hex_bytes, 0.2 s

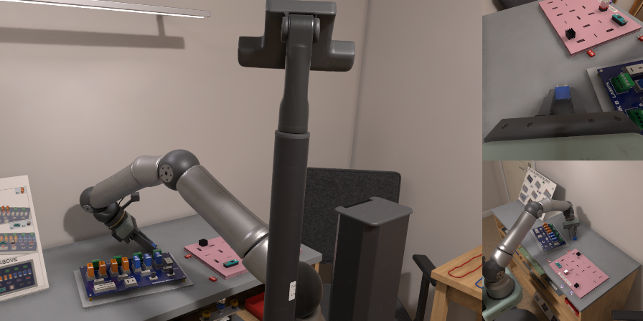R -256 609 1266, 67 71 22, 32 0 -95, 28. Base. Camera 625, 1 25 97, 100 -4 0

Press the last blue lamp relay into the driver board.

800800800800800800FFF800800800
